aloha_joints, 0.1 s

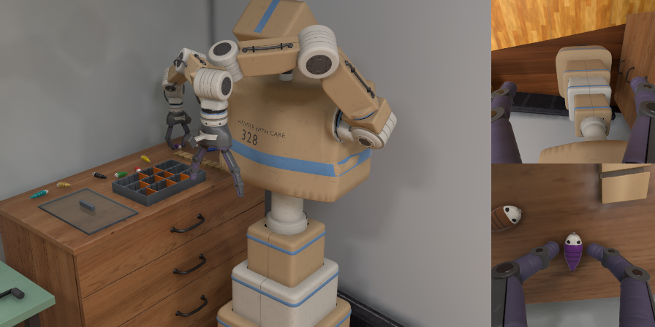R joints 76 127 -145 49 -33 45 43, -234 -720 16, -1 0 -100, 99 -17 0, 31, tips 0 -24 146, 0 23 147. L joints 143 -5 -126 77 -63 58 -100, 401 81 295, 0 0 -100, 0 -100 0, 126, tips 0 75 146, 0 -74 147. Torso joints 462. Base. Camera 1316 941 856, -71 -60 -38, -64 77 0
[2.491, -0.095, -2.190, 1.341, -1.104, 1.016, -1.749, 1.00, 0.000, 0.075, 0.146, 0.000, -0.074, 0.147, 1.333, 2.209, -2.529, 0.858, -0.573, 0.791, 0.751, 0.24, 0.000, -0.024, 0.146, 0.000, 0.023, 0.147, 0.462, 0.000, 0.000, 0.000]

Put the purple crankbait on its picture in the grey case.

[2.491, -0.095, -2.190, 1.341, -1.104, 1.016, -1.749, 1.00, 0.000, 0.075, 0.146, 0.000, -0.074, 0.147, 1.332, 2.209, -2.528, 0.860, -0.573, 0.788, 0.752, 0.19, 0.000, -0.018, 0.146, 0.000, 0.018, 0.147, 0.462, 0.000, 0.000, 0.000]
